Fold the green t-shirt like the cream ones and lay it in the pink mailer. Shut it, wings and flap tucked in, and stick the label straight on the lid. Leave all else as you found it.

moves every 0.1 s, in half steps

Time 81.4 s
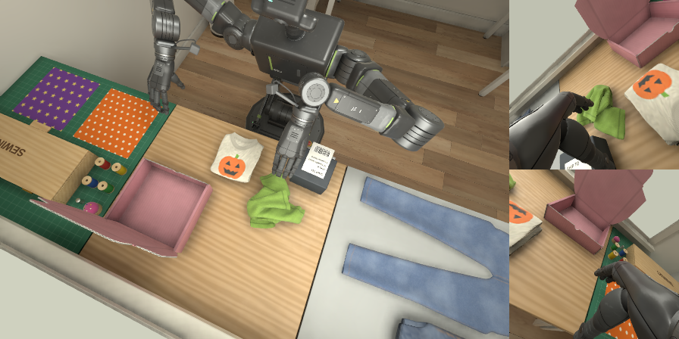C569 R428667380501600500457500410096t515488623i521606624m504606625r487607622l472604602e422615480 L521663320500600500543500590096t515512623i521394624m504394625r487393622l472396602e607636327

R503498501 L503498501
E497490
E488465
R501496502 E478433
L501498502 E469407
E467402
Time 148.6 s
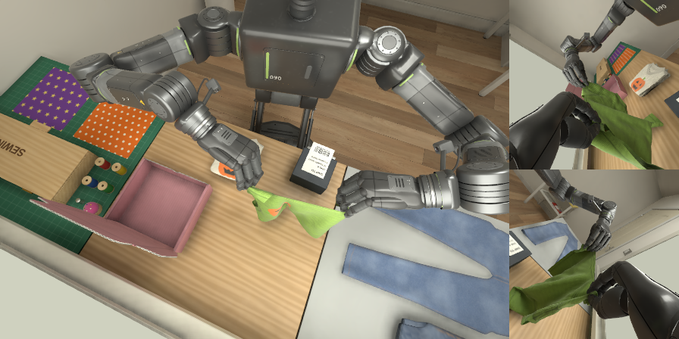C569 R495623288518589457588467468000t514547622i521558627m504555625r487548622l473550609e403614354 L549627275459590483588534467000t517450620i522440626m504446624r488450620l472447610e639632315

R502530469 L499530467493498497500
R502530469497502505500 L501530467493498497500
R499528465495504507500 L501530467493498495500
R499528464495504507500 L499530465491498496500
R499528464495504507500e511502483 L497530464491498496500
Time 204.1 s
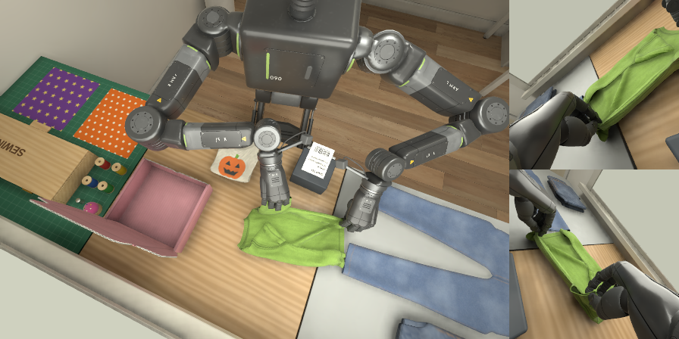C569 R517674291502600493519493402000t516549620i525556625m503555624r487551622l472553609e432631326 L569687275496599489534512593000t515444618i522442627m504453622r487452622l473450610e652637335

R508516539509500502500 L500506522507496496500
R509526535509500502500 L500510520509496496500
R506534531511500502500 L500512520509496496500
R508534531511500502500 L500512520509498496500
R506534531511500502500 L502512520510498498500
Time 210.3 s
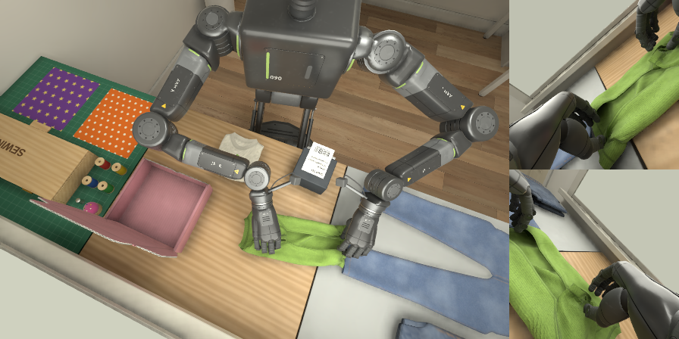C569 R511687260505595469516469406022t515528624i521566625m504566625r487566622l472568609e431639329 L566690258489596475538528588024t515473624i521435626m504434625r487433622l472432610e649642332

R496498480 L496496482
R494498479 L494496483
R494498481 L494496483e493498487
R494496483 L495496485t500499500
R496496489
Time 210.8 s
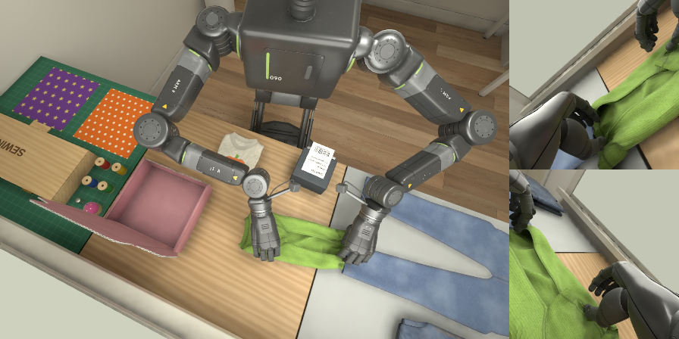C569 R510686255505595469516469406022t515528624i521566625m504566625r487566622l472568609e432639328 L566690253489596475538528588025t515475624i521434626m504434625r487434622l472432610e647642329

L497498496t500497500i500503500m500501500r500505500l500504500
Lt501492499i500505499m500502500r500507500l500506500
Ll500506500
L498496502t500495499i500503499m500502499r500504500l500504500
Lt500499500m500502500r500503500l500503500
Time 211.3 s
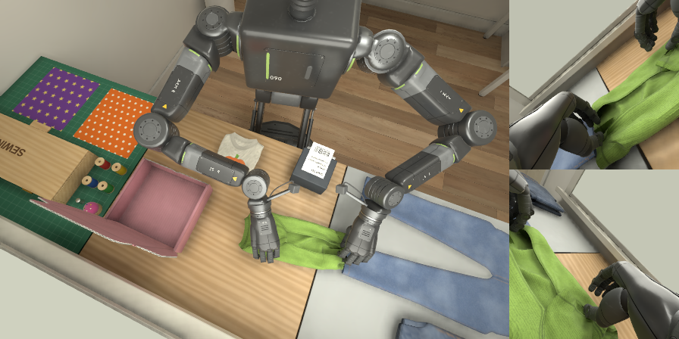C569 R510686254505595469516469406022t515528624i521566625m504566625r487566622l472568609e433639328 L565690253489596475538528588014t516467623i521439625m504436625r487441622l472439610e647643329

Lt500502500
R499500504
Lr500501500l500501500
Lt500501501i500500501
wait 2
Li500501500m500501500r500501500l500502500
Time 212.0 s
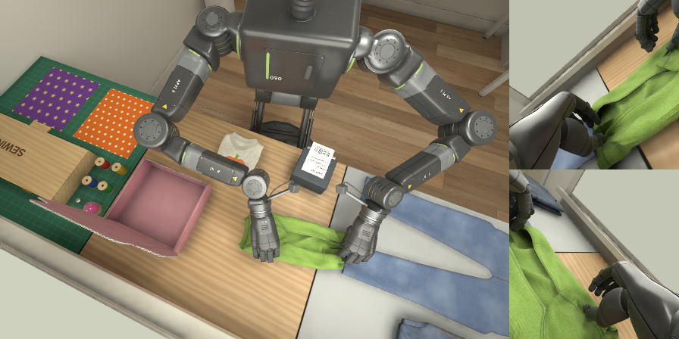C569 R510687255505595469516469406022t515528624i521566625m504566625r487566622l472568609e432639328 L565690253489596474538528588016t515469624i521440626m504438625r487443622l472441610e647643329

R498486500502496500500t500499500i500501500m500501500r500501500l501501500 L498486500502502500500i500500499l500501500
R496466501506492501500e491464494 L496464499505502497500t500501500i500497500m500498500r500496500l500496500
R492446500509488502500t500498500i500501500m500502500r500502500l500502500e487448495 L496446499507504496500t500504500i500494500m500495500r500491500l500493500
R492442500511488502500m500501500e487444495 L494440499509506496500i500493500m500495500r500489500l500493500
R487448507509484502500t500498500i500501500m500501500 L487446497507512496500t500504500i500495500m500496500r500492500l500492500
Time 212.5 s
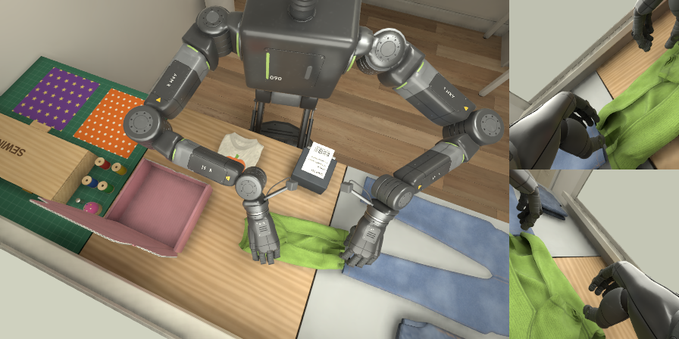C569 R509678255506597475523474406025t515527624i521567625m504567625r487568622l472570609e430631327 L565680252490597480542522588024t515473624i521434625m504434625r487434622l472435610e647639327

R478468523507478503500m500501500l500501500 L472460491505522495500l500494500
R469480537505474503500i500502500r500501500l500501500 L459470488503530495500t500502500i500498500m500498500r500498500l500495500
R466486544505470503500t500499500m500501500 L452474487503536495500
R466484544505470503500t500499500m500501500r500501500l500501500 L454474487503536495500r500498500
R468484543505470503500m500501500l500501500 L456474486504536497500t500501500m500499500r500499500
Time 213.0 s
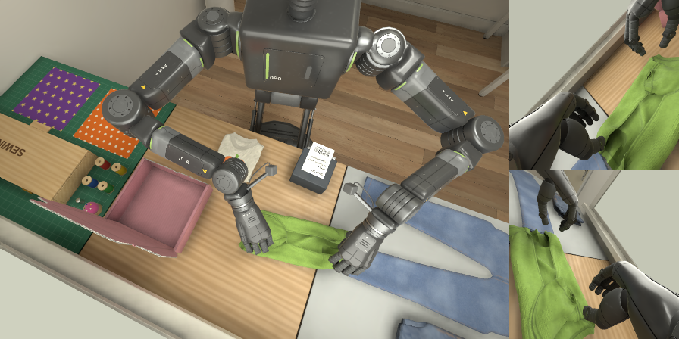C569 R502673263508598481545479413029t515525624i521569625m504569625r487569622l472571609e420624333 L555674249490598486564517575029t515475624i521431625m504431625r487431622l473429610e641636319

R468484543505472505500t500498500i500501500m500502500r500501500l500502500 L456474486502536498500t500501500i500499500m500499500r500499500l500499500
R468486543507472505500m500501500 L456474486502534498500
R466486544507470505500i500501500m500501500r500502500e468464533 L456474486501534496500t500502500i500498500m500499500r500499500l500498500
R466486544505470503500i500501500e468468535 L456474484503536495500
R468486541505472503500t500499500i500501500m500501500l500501500 L456476486503536495500m500498500r500498500
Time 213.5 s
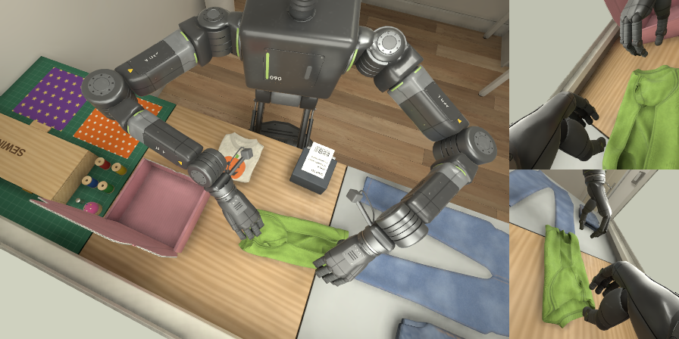C569 R494670274509599487565484426032t515524624i521570625m504570625r487571622l472573609e411616342 L545668246489599492584513553032t515477624i521429625m504430625r487429622l473427610e632635310

R468486543505472503500i500501500m500501500 L454476487503536495500t500501500m500499500
R470484541505470503500t500498500i500501500m500502500r500501500l500502500 L454476487501534496500t500501500i500499500m500499500l500499500
R468486543505470505500i500501500m500501500 L456474484502536498500
R468486543507470505500i500502500m500501500r500502500 L456474484502536498500t500502500i500498500m500499500r500499500l500498500
R470486543507470505500i500501500m500501500 L456474484502536498500i500499500m500499500
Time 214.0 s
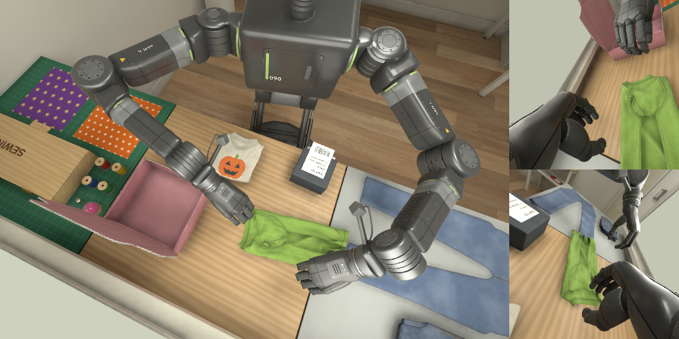C569 R487667284508599493582490443035t514522624i521572625m504572625r487573622l472575609e405614350 L534663242490599497596510526035t515478624i521428625m504428625r487428622l473425610e618633301

R476488533505476503500 L465480491501528496500t500501500
L481488498e468484484
R498496509 L496494501
hold
hold
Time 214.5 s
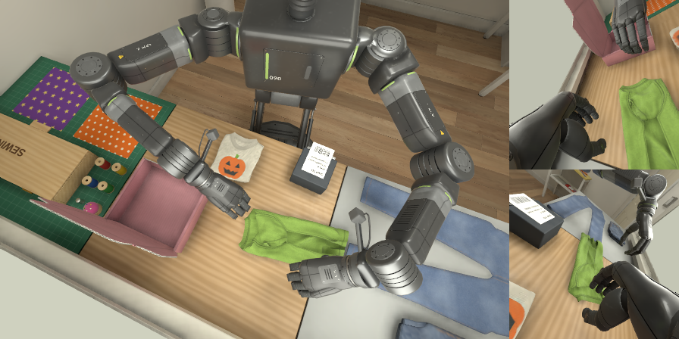C569 R484666287507600495586491450036t514522624i521572625m504573625r487573622l472575609e403614353 L530661241492600498598508517036t515479624i521428625m504428625r487427622l473425610e611631297

hold
hold
hold
R502498500
hold
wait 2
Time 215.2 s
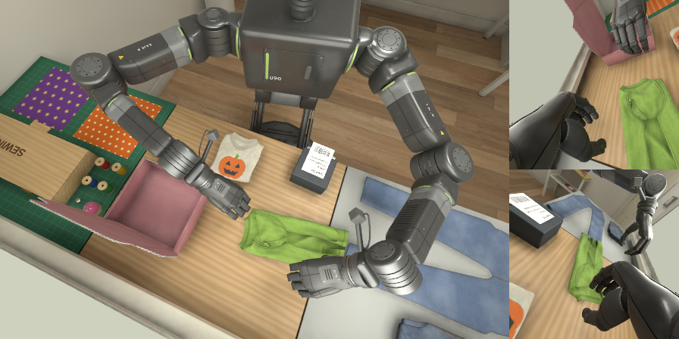C569 R484666287507600496586491450036t514522624i521572625m504573625r487573622l472575609e403614353 L530661241492600498598508517036t515479624i521428625m504428625r487427622l473425610e611631297

R510506500500496500500 L472510512500508498500t500501500i500499500m500499500r500499500
R520516496500492500500t501499500i500501500l500501500 L445522521499514496500m500498500r500498500l500499500
R525524495500490500500 L424532530501518496500
R525526495500490500500t500499500 L426532529501516496500t500502500i500498500l500498500
R528524496500490502500 L427532531501518496500m500499500
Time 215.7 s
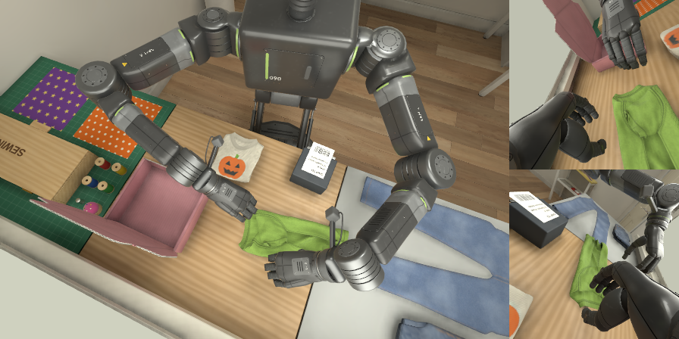C569 R489671285508600496589492456037t515521624i521573625m504573625r487573622l472575609e406616349 L516667246495600500600505505039t515480624i521426625m504426625r487425622l473423610e602633295

R527522494500490502500m500501500 L428530529499518494500t500502500m500499500r500499500l500498500
R527522494500488502500e519508474 L428530529499518494500m500499500
R525524495500490500500e521508475 L428532529499516494500t500502500i500499500m500498500r500498500e433502493
R525522495500490500500 L428532529499516496500m500499500e432502496
R527524494500490500500 L430530528499518496500
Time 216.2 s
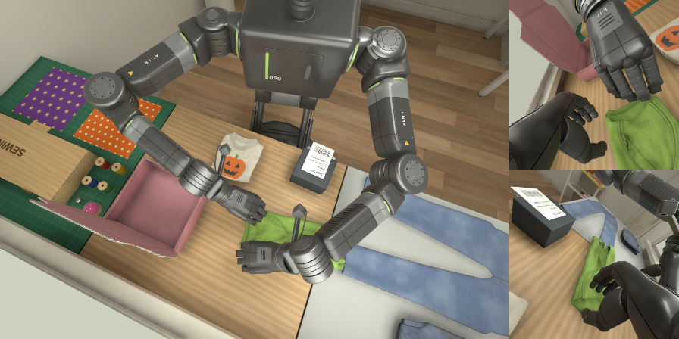C569 R495677284507600497593493464038t515521624i521573625m504574625r487573622l472575609e411619343 L499675253499600500600501490043t514483624i521424625m504424625r487423622l473422610e586634293

R520532498500490500500 L447538521500514498500
R514538499500492500500 L464544513500512500500
R510542500498492500500 L475550509500510500500
R510538498498494500500 L477544509500510500500
R506526501500496500500 L485530505
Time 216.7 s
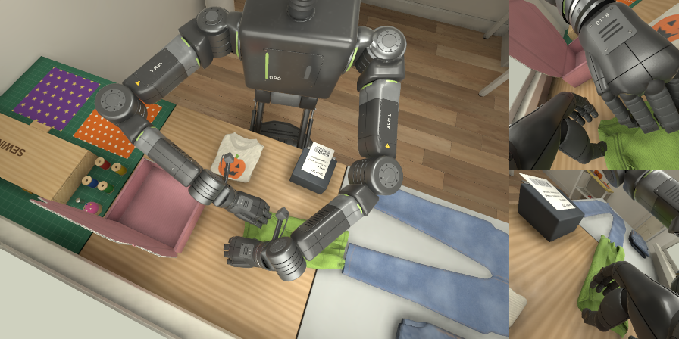C569 R498686283507600498595493470038t515521624i521573625m504574625r487573622l472575609e414625340 L491686255501600500598499481044t514483624i521424625m504424625r487423622l473422610e575639295

R502508502500498500500
hold
R502496502
hold
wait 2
L504498501
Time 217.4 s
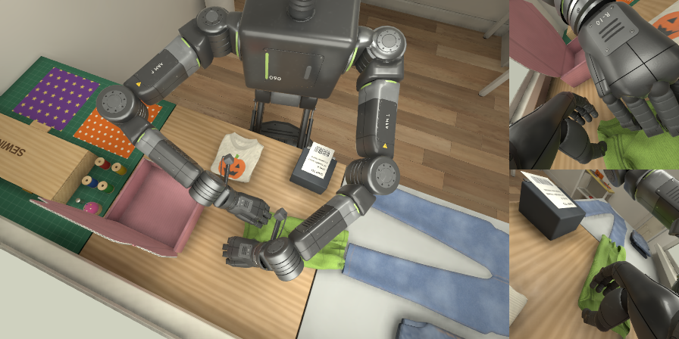C569 R498687283507600498595492471038t515521624i521573625m504574625r487573622l472575609e415626339 L490687255500600500598500480044t514483624i521424625m504424625r487423622l473422610e573639295

hold
hold
hold
R500506502 L503504504
R500512502 L503510505500500498500
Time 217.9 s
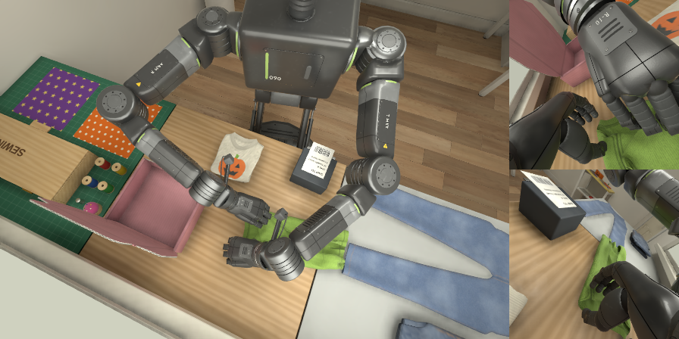C569 R498687283507600498595492471038t515521624i521573625m504574625r487573622l472575609e415626339 L490688255500600500598500480044t514483624i521424625m504424625r487423622l473422610e573640295

R500518502 L504516507499500496500
R502518502 L502516508
R501518504 L502516508497500496500
R501516504t500501500i500498500m500498500r501499500l500499500 L504514507t501498500i500502500m500502500r500502500l500501500
R500510502t500504500r501495500l500495500 L503508505t501495500r500506500l500505500
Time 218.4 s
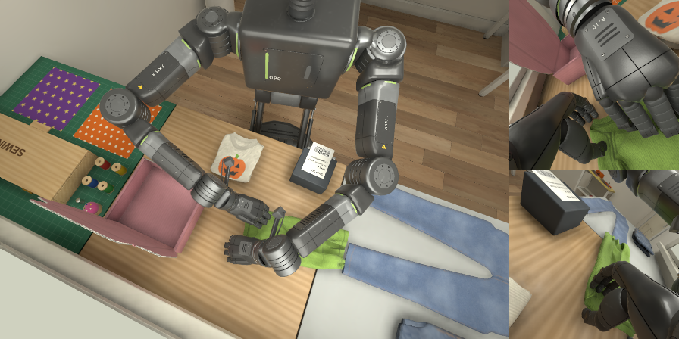C569 R498692283507600498595492471037t515521624i521572625m504573625r488573622l472575609e415628340 L490692257503600499598496480042t515482624i521425625m504425625r487424622l473422610e574641296

Rt500502500m500498500r500497500l500498500 Lt501498500m500502500r500503500l500500499
R500502502500500498500t500504500r500495500l500496500 Lt501495500i500502500r500505500l500504500
Rt501511498i500495499m500497499l501496500 Lt501484497i500508499m500505499r500504500l500504500
R500502502499500496500t502521495i500490498m500494498r500497500 Lt503472492i499514497m500508498
Rt502522494i499489498m500493498r500498500l500497500 Lt504466488i499518495m500511497r500503500l500504500
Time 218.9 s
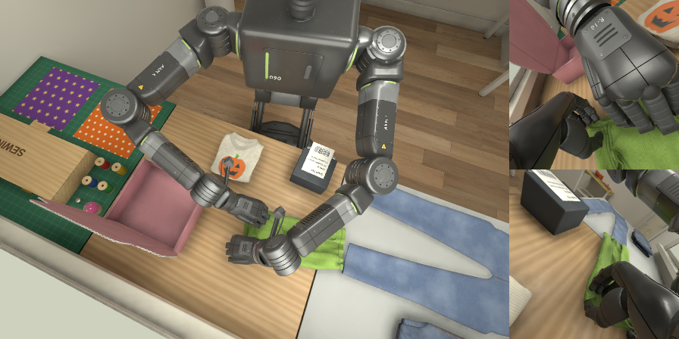C569 R498693283509600497595491471016t516536622i521565624m504568624r488567622l473569609e415629340 L491693257504600499598496481012t516462620i521436623m504432624r487431622l473429609e574642296

Rt502523491i499486496m500491498r500497500l500497500 L498500502i499514496m500510497r500504500l500505500
R500498502500500498500t502518492i499487496m500492498r500496500l500496500 Lt501489496m500507499r500506500l500506500
Rt501512495i500490497m500494499r500496500l500496500 Lt500493498i500508498r500506500l500506500
R500500502499500496500i500489497m500496500r500496500l500496500 Lt500494499i500509499m501504500r500505500l500505500
Rt501510496m500496500r500497500l500497500 Lt500495499r500504500l500504500
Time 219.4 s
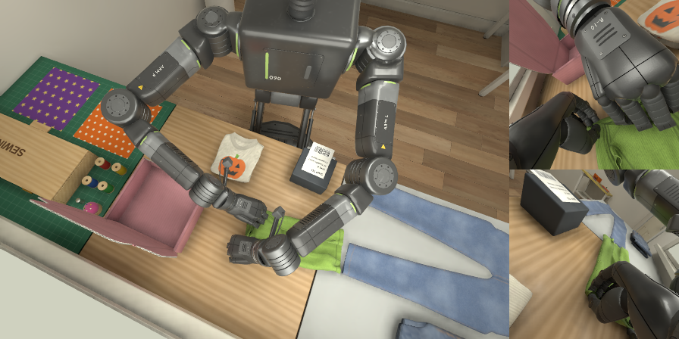C569 R498693283511599497595489471000t516547619i521561624m504560623r488562622l472563610e414630341 L490693257503600499598497480000t517454618i520439624m504439623r487438622l473436609e573642296

Ri500488496m500496499r500497500l500497500 Lt500493498i500510498m500505500r500504500l500504500
R502500502498500498500t501511496i500487497m501495499r500497500l500497500 Lm500505499l500503500
Rt502513494i499486496m501495499r500497500 Lt501490496i500511496m500506498r500503500l500503500
R500500502500500498500t502515493i499485495m500494499l500498500 Lt501489496i500512496m500506498r500503500l500503500
R500500502500500498500t502518491i499483494m500493498r500497500l500498500 Lt501486494i500514495m500507498
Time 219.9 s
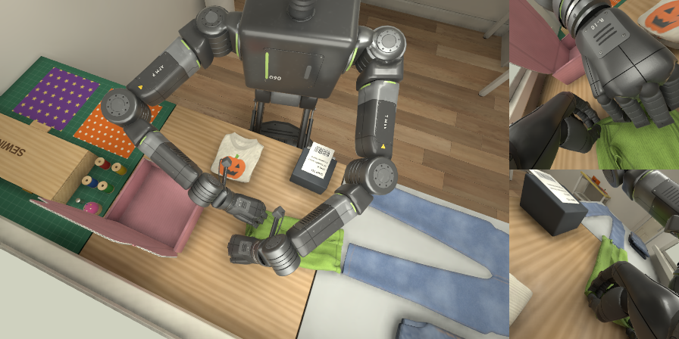C569 R498693283513599496595486471000t516546620i521560625m504558624r488557622l472559610e414631342 L490693257503600499598497481000t517454620i521440625m504441624r487444622l473442610e573642296

Rt502519490l500498500 Lt502481490i499517493m500508497
R500500502500500498500t503520490i499481493m501493497l500498500 L500500502t502480490i499518493m501508497r500501500l500501500
R500500502500500498500t503521489i499480492m500492497r500498500l500498500 Lt502479489i499519493m501508497
R500502502500500498500 Lr500501500l500501500
Rt503522488m500492497r500498500l500498500 Lt501478488i498520492m500509496r500502500l500502500
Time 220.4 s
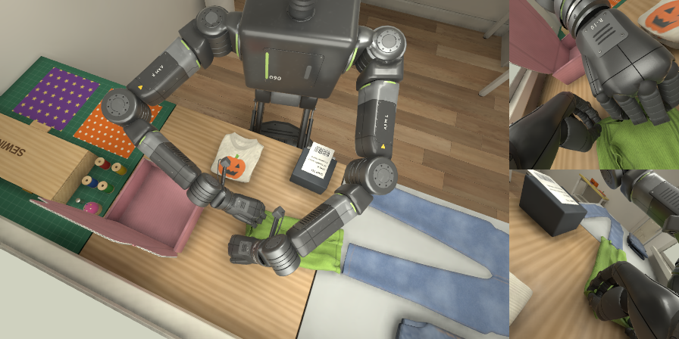C569 R498693283515599495594484471000t517548620i523560625m503555624r488554622l472556610e413632342 L490693257503600499598497481000t518454620i523440625m504443625r487445622l473443609e573642296

Ri497479492m501493497 Lt501477488i497520492m500509496
Rm501493497
Rt502522488r500499500l500499500 Lm501509496r500501500l500501500
Ri498478491m501492497r500499500 Lt502477487i499522491m501510496r500501500
Rt503523488l501499500 Li499522491l500501500
Rr500499500 Lt501476487r500501500
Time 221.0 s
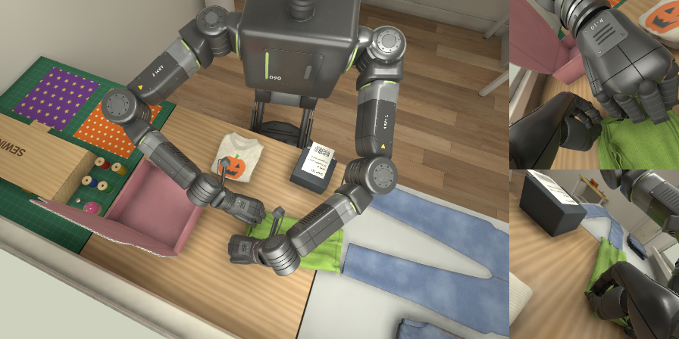C569 R498692283515599495594484471000t516548620i516561626m504555624r488552622l472554610e413632343 L490693257503600499598497481000t519454621i526441626m504446624r487448622l473446610e573642296

Rt503523487 Ll500501500
Ri504477491r500499500l500499500 Lr500501500
R501502504t503523487 L500500502m501508496l499501500
R493498506e496490501 L491496504
R483494508503500504500t500524487m500493497r500499500l500499500e491486506 L481492506
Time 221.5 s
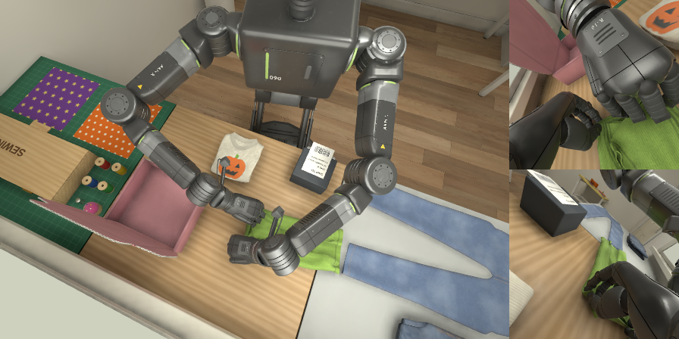C569 R497692283515599495594484471000t519548620i529557626m505553624r488551622l473553610e413632343 L489692257503600499598497480000t519453621i524440626m504446624r487449622l472447610e573642296

R475490509 L475490509
R475488509501500504500 L475488509500500500500
R477486509501500504500t502523486m501492496r500499499l500499500 L477486509i495522491
R477484507501500504500t502523486 L475484509t501476487
R477484509501500504500 L477486507i498523491
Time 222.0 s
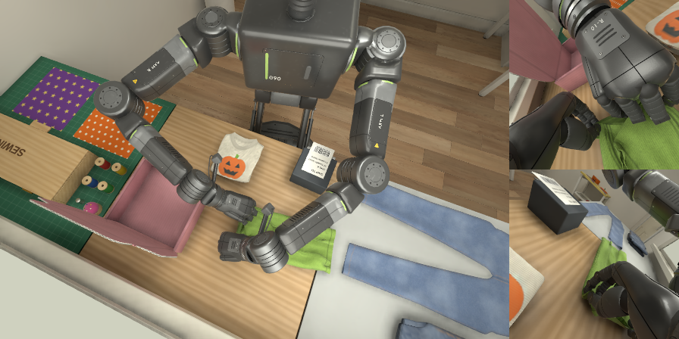C569 R491690285512599496595487470000t518550621i529556625m505553624r488550621l472552610e409629346 L483690259503600499598496480000t517453621i516439626m504448623r487449622l472447610e568640296

R479486508501500504500r500499500 L477488507
R487490507501500504500 L487492505r500501500l500501500
Lt499476487i498525490m500505498
R502498502 L502498502500500500500
L504498501r500501500l500501500
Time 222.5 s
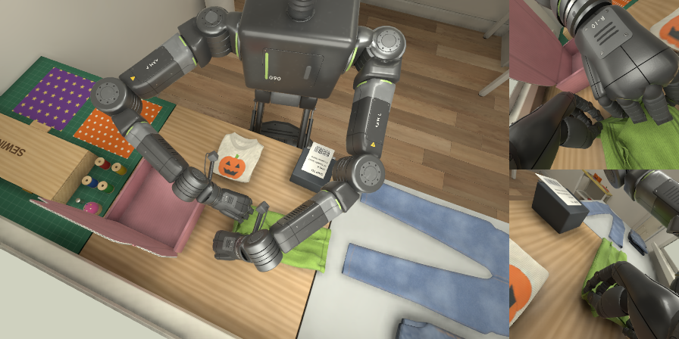C569 R488688286510599497595489470000t518549621i529556625m505553624r488549621l472552610e408628347 L480689259503600499598496480000t522452621i528439627m504452622r487450622l472448610e564639297

Lt498476486m500504499r500502500l500502500
Lt499476486
hold
L502496502i490524490
R510480498 L510480498500500502500t500476486
R520456496500500502500 L522454496501500504500e524478489
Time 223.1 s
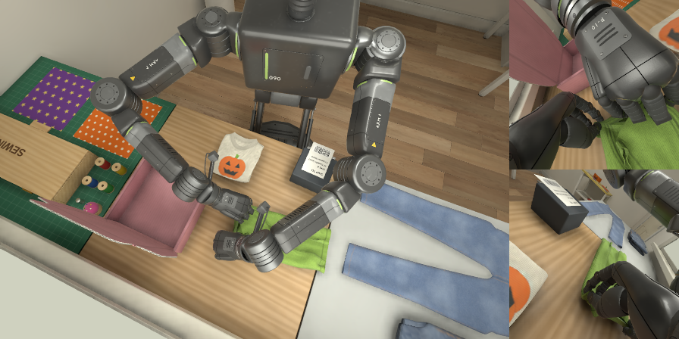C569 R488688286510599497595489470000t518549621i529556625m505553624r488549621l472552610e408627347 L480688259503600499598497480000t519451621i527440627m503452623r487451622l472450610e565639296

R535436493501500506500 L535434493501500506500
R545430491502500508500e525454462 L547428490502500508500i492525489m501505498
R554432487502500510500e536452454 L556432486502500510500
R560436484504500509500e543454450 L566436482502500512500
R570448482504500511500e556460444 L572448481502500512500t500475486r500501500l500501500
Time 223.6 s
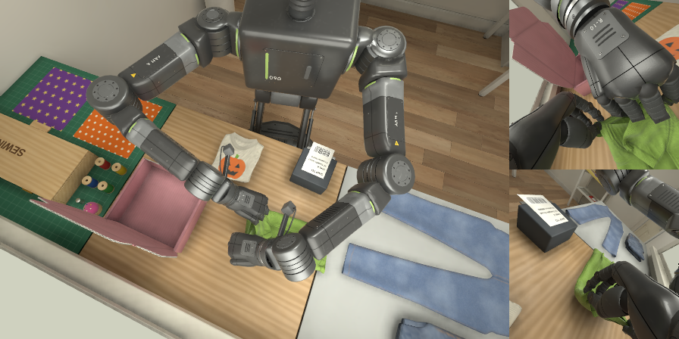C569 R500671282503600499595497470000t518550621i529556625m505553624r488549621l472552610e415617338 L493671256495600500598505480000t520451621i528440627m504452623r487451622l472450610e578634293

R576458481504500511500e566462442 L582458479503500514500
R584468481503500514500 L585468479503500516500
R585476478503500514500 L589478478503500516500m501505497
R586490480503500514500 L587492478505500515500
R583496479502500512500 L589498476503500516500
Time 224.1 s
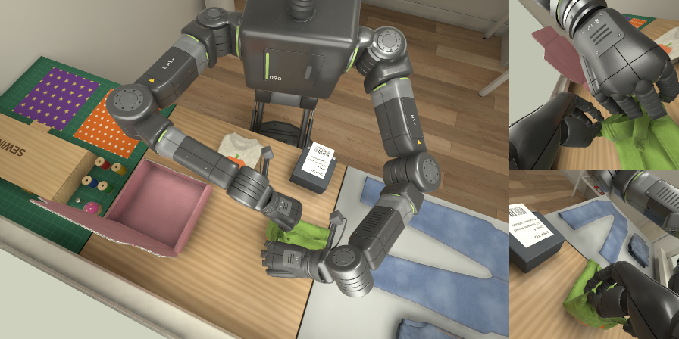C569 R520666277492600502595508471000t518550621i529556625m505553624r488549621l472552610e433609324 L513666250482598503596518481000t520450621i529440627m504452623r487452622l472451610e595636295

R582508479502500512500e595488456 L587508476503500516500
R582516479502500512500 L585516478503500514500e548516517
R578526480502500512500 L580528480505500513500e540516516
R574534481502500512500 L578536480503500514500
R566546482502500510500 L570546482502500512500
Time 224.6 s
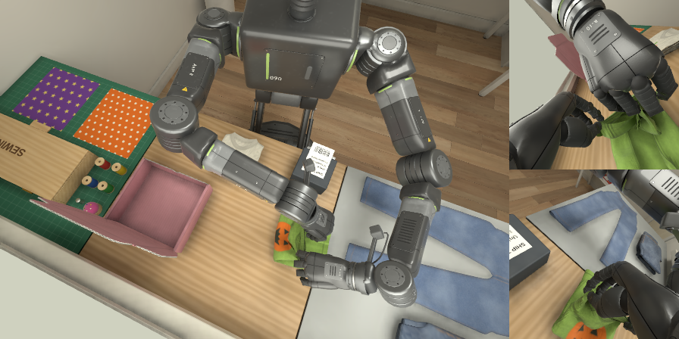C569 R539672272482598506594519471000t518550621i529556625m505553624r488549621l472552610e457609315 L533672244470595506593530481000t520450621i529440627m504451623r487452622l472451610e607641299

R558548486502500510500e583546485 L560548484502500510500
R539538492e558544492 L541538490501500506500
R518518498 L520518498
hold
hold
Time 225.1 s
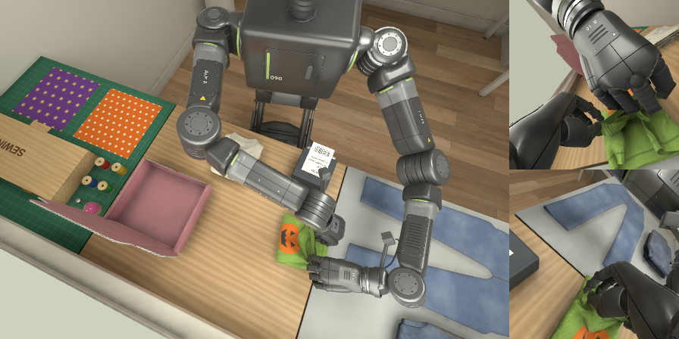C569 R546678270478597506593523471000t518550621i529556625m505553624r488549621l472552610e468616314 L540678243467594506592534482000t520450621i529440627m504451623r487452622l472451610e610644301

hold
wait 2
L496496503
L495496503
hold
hold
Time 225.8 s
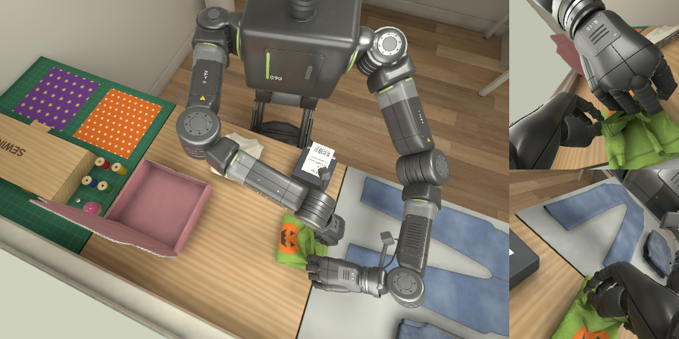C569 R546678270478597506593522471000t518550621i529556625m505553624r488549621l472552610e468616314 L540678243467594506592534482000t520450621i529440627m504451623r487452622l472451610e610644301

hold
R518516496501500506500e535526499 L519516494501500506500
R535534493504500511500e567548501 L538534488502500512500
R542544496505500513500e578556502 L546546486503500514500
R534538497504502509500 L537538490502500512500
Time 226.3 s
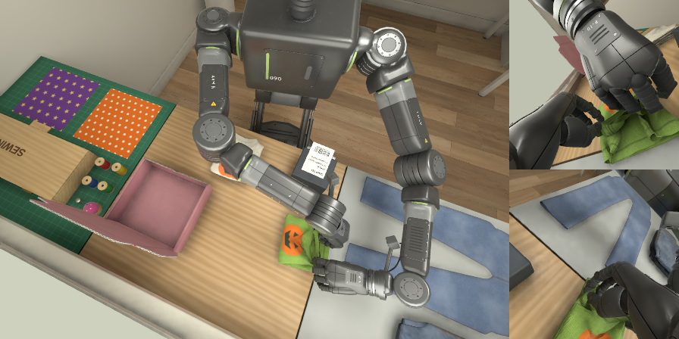C569 R551684268473596508592528472000t518550621i529556625m505553624r488549621l472552610e478622314 L545684240461592507590540482000t520450621i529440627m504451624r487452622l472451610e609647302

R520530500501500506500 L522530496
R510524500 L512522500
R504514501 L504512501
hold
hold
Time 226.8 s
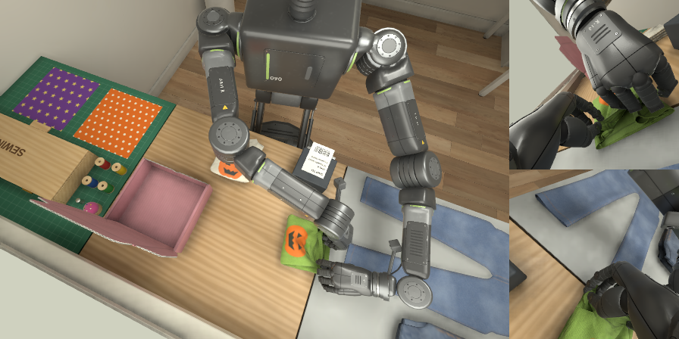C569 R554689268470595509591531472000t518550621i529556625m505553624r488549621l472552610e484626315 L549689239459591508589542482000t520450621i529440627m504451624r487452622l472451610e607648302

hold
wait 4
R500496502497500495500t501519489i491483493m500493497r500501500l500501500 L502498502499500494500t499480488i491523490m500504497r500499500l500499500
R502496502495500487500t499506497i492490496m500498499r500504500l500504500 L504496501498500488500t497493496i492517494m500499499r500495500l499495500
R504496501494500483500t498488503i493502499m500506501r500511500l500510500 L504496501497500484500t496512502i493503497m500490501r500490500l499489500
R504496501496502482500t498486504i496500499m500504501r500507500l500507500 L504494499497500484500t496512503i494504498m500492502r500492500l500492500
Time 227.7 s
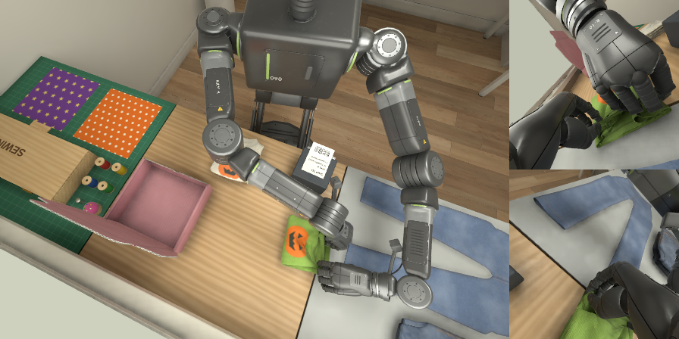C569 R555689268478597506593523472000t516544622i523559625m504557625r488556621l472558610e480627314 L550689239466594507592535482000t518454621i524440626m504447623r487446622l471443609e608647301

R506496501494500483500t498479504i496505499m500510501r500509500l499510500 L506496499497500484500t496520504i496500498m500486503r501492499l501493500
R504496501494500483500t499486502i498503500m500504500r500503500l500503500 L506496501495500485500t497514503i497499499r500495500l501496500
R508496500494500483500t500489500i499507500m500507500r500507500l500507500 L508496500496500482500t499513501i498492499m500491500r500491500l500493500
R510496500494500481500t500499500i500502500m500501500r500503500l501502500 L512494500496500482500t500502500i498496500m500499500r500496500l500496500
R514496499494500481500t501495500i501507500m500506500r500507500l500508500 L514494497496500480500t501504500i499491500m500496500r500493500l500492500
